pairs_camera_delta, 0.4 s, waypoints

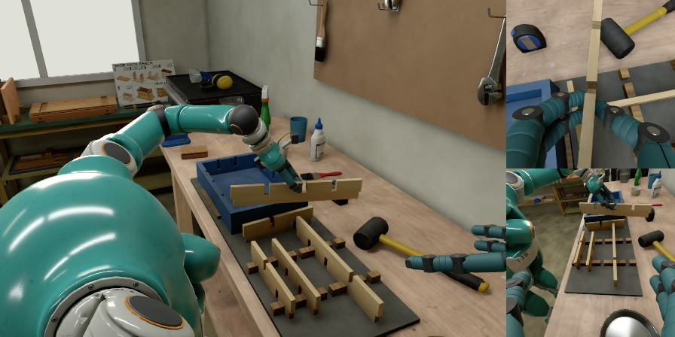R 276 112 530, -48 11 87, 86 -13 49, 126, tips 0 -75 146, 12 74 147, -12 74 147. L 112 46 1006, 57 68 46, 16 46 -87, 5, tips 0 10 145, 12 -11 146, -12 -11 146. Base. Camera 637, -1 -90 -43

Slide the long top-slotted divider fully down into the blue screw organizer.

R: position x=+0 y=+0 z=+0 | L: position x=-43 y=-21 z=+45 rotation rx=+0.0 ry=-24.2 rz=-10.9 grip=-5 thumb thumb_x=+0 thumb_y=-28 thumb_z=-17 index index_x=+0 index_y=+22 index_z=-11 middle middle_x=+0 middle_y=+22 middle_z=-11
